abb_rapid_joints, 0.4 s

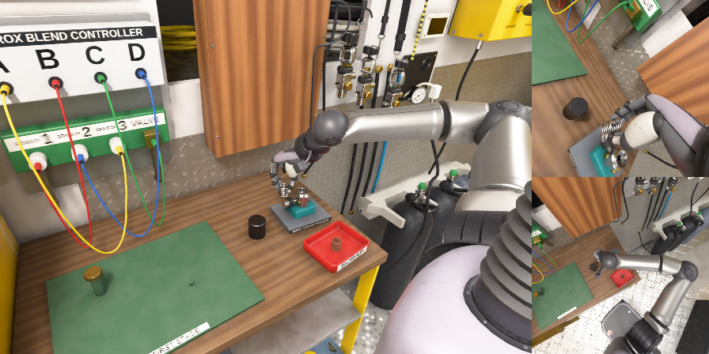R joints 152 74 29 123 -106 -57 51, 473 -251 132, 0 0 -100, 100 -2 0, 17, tips 12 23 105, 20 52 106, 5 52 105, -8 37 47. Torso joints 778. Base. Camera 96 239 553, 56 -63 -54, -74 -67 3
MoveAbsJ [152.0,73.9,29.4,122.6,-105.7,-56.7,51.0], vmax, fine, tool0;
g_MoveTo 16.6;
Set_thumb [12.4,22.6,104.7];
Set_index [20.3,51.8,106.5];
Set_middle [5.2,51.9,104.8];
Set_ring [-8.2,36.5,47.2];
Set_torso [778.2];
Set_base [0.0,0.0,0.0];

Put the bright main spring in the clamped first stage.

MoveAbsJ [153.4,88.0,32.2,118.0,-108.9,-64.8,40.0], vmax, fine, tool0;
g_MoveTo 1.9;
Set_thumb [13.5,32.7,102.5];
Set_index [18.8,44.4,104.4];
Set_middle [5.2,48.1,103.3];
Set_ring [-8.2,35.8,47.7];
